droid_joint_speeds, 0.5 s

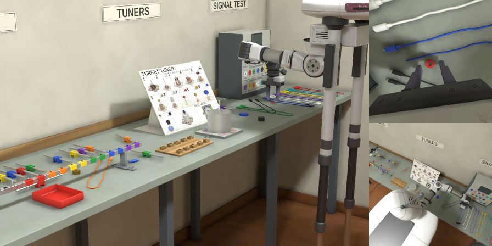R joints -2 96 101 90 84 78 3, 652 -373 26, 0 0 -100, -100 0 0, 43. Torso joints 569. Base. Camera -793 2336 659, 58 -78 -24, -80 -60 -1

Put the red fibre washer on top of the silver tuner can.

[0.01, -0.03, 0.03, -0.02, 0.03, -0.03, 0.00, 0.83, 0.000, 0.000, 0.000, 0.000]
